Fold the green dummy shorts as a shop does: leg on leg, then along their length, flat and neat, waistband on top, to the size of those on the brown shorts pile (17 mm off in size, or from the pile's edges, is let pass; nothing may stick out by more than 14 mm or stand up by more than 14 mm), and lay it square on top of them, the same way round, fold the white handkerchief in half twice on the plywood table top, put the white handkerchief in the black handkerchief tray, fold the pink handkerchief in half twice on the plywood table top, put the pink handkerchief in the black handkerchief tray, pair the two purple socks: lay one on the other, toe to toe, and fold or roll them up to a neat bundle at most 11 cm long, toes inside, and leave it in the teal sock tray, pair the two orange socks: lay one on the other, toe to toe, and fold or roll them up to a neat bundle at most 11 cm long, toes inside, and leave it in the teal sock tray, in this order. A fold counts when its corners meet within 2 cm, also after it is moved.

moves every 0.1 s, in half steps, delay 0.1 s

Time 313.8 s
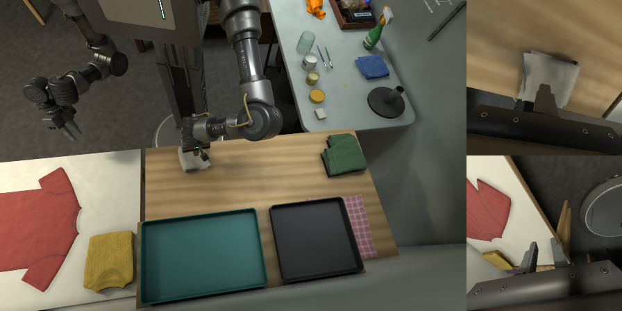C568 R347734361520591463517534592027e380704434 L468750352494600499403494475000e520646333

L500538502500500494500
L498520500
L494508500
L490502494
L486500493
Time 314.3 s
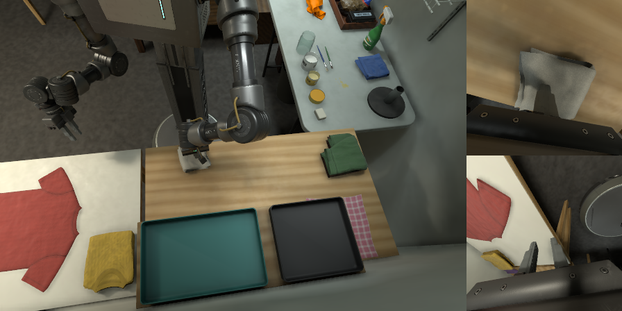C568 R347734361520591463517534592027e380704433 L468758353500600500403500475000e515652334

L486498495
L491498498
L498496499
L500484500
L500470500500500500513
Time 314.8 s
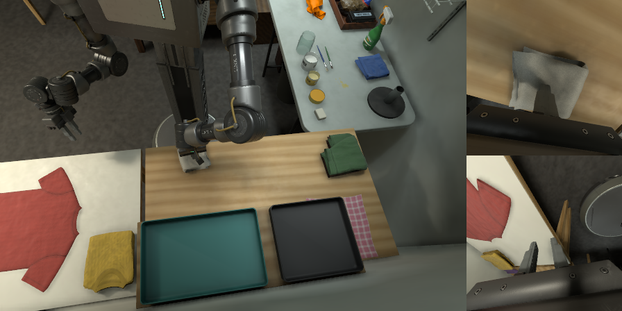C568 R347734361520591463517534592027e380704433 L465758352500600500403500475000e513652334

L496462499e492472486
L487462497500500500527
L476462494
L465464491500500500515
L453466487
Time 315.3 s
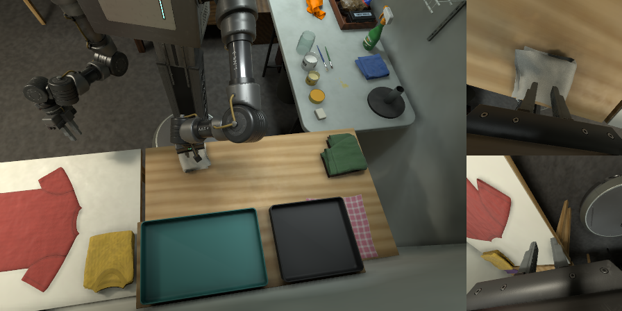C568 R347734361520591463517534592027e380704434 L463749351500600500403499474027e511646331

L449470486
L465482491
hold
L500498500
hold
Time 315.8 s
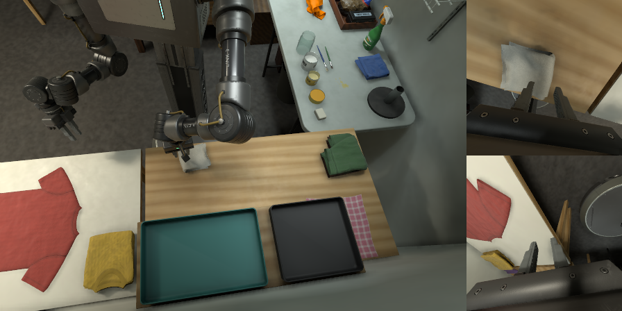C568 R347734361520591463517534592027e380704434 L454744349500600500403500475039e503643329

hold
L498516499501496498500
L493532496501492496496
L493542498501492496500
L498544499501492498500
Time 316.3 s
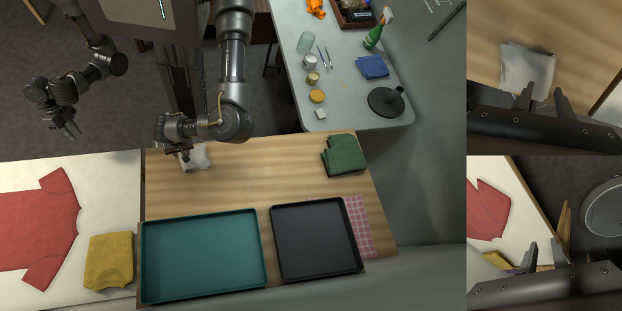C568 R347734361520591463517534592027e380704434 L454746348501600500404501472039e502644330

L500546498
L502546500
L500538500
L500524500
L498512500
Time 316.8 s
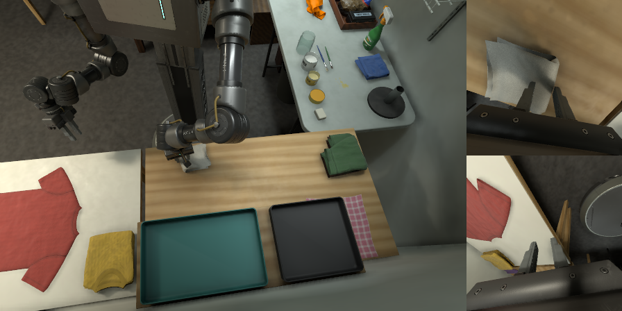C568 R347734361520591463517534592027e380704434 L453757348502600501405503469035e500652333

hold
L498502499
L493502498
L491502496500500500500
L489502497
